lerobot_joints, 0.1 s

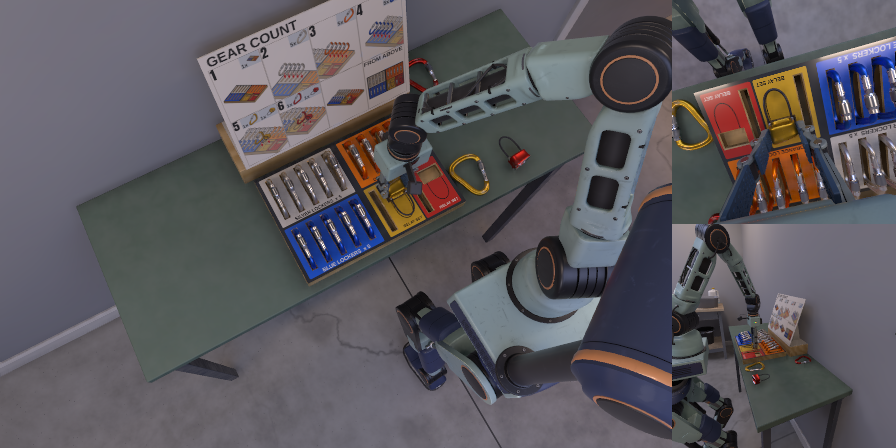R joints 26 26 53 128 -32 41 -130, 371 129 68, -1 -1 -100, 0 100 -1, 44. Torso joints 355. Base. Camera 32 454 1143, 28 -15 -95, -48 -88 0
{"j1.pos": 25.6, "j2.pos": 25.9, "j3.pos": 53.4, "j4.pos": 127.9, "j5.pos": -32.3, "j6.pos": 41.2, "j7.pos": -129.8, "grip.pos": 32, "t1.pos": 354.6, "forward.pos": 0.0, "left.pos": 0.0, "turn_left.pos": 0.0}

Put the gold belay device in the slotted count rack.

{"j1.pos": 24.5, "j2.pos": 26.8, "j3.pos": 52.0, "j4.pos": 128.2, "j5.pos": -33.7, "j6.pos": 40.1, "j7.pos": -128.6, "grip.pos": 28, "t1.pos": 354.6, "forward.pos": 0.0, "left.pos": 0.0, "turn_left.pos": 0.0}
